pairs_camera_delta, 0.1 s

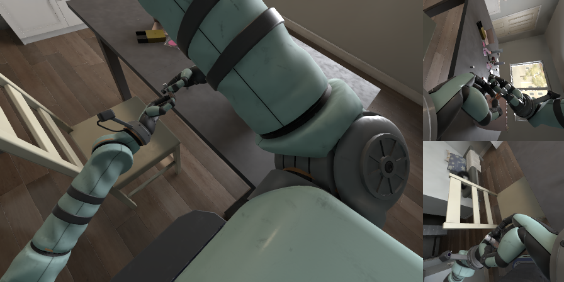R -115 -118 436, -65 65 -39, -57 -8 82, 15, tips 15 19 91, 15 57 91, 5 36 56. L -90 -112 450, 86 -50 -6, 22 48 -85, 0, tips 14 -30 89, 16 -47 91, 6 -38 53. Camera 541, 13 -51 -85

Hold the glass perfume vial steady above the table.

R: position x=+0 y=+0 z=+0 rotation rx=-0.2 ry=-0.1 rz=+0.0 grip=+1 thumb thumb_x=-1 thumb_y=-1 thumb_z=-1 index index_x=-1 index_y=+4 index_z=+0 middle middle_x=+0 middle_y=+1 middle_z=+8 | L: position x=+0 y=-1 z=-1 rotation rx=+0.2 ry=-0.1 rz=+0.1 thumb thumb_x=+3 thumb_y=-18 thumb_z=-12 index index_x=+4 index_y=+18 index_z=-14 middle middle_x=+0 middle_y=+0 middle_z=+0
